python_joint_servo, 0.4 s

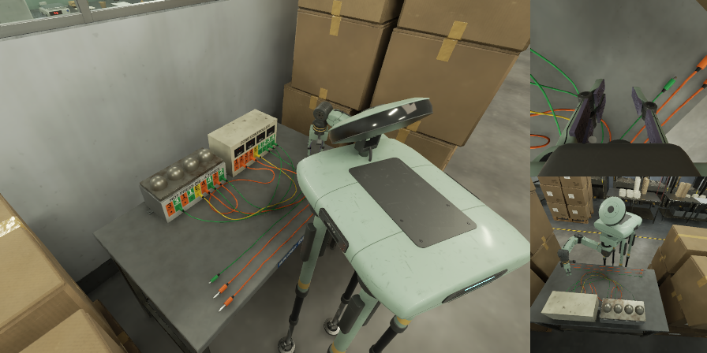R joints 80 100 -72 113 100 -99 62, 652 -178 100, 12 -6 -99, -46 -89 0, 44. Torso joints 582. Base. Camera -331 499 952, 69 -28 -67, -36 -93 3
arm.servo_j([1.396, 1.752, -1.251, 1.964, 1.744, -1.725, 1.084])
arm.gripper.move(0.044)
torso.move(0.582)
base.move(0.000, 0.000, 0.000)

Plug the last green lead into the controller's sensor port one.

arm.servo_j([1.574, 1.810, -1.277, 2.002, 1.804, -1.697, 1.262])
